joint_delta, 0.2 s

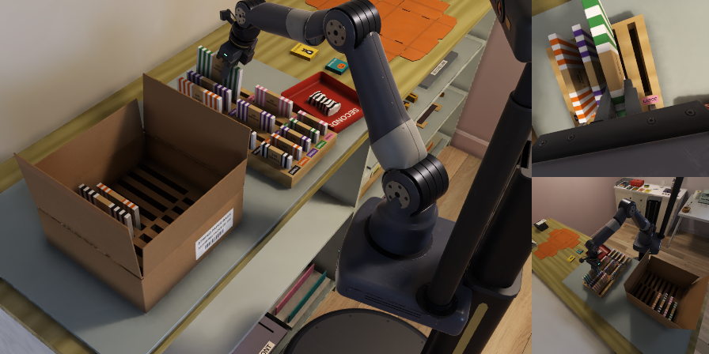R joints 27 47 58 5 56 -15, 635 -277 145, 32 -8 -94, -24 -97 0, 14. Torso joints 582. Base. Camera 66 1012 1121, 23 -68 -70, -93 -37 6

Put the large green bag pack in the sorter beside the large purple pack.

R502502503501493500496 B500500500
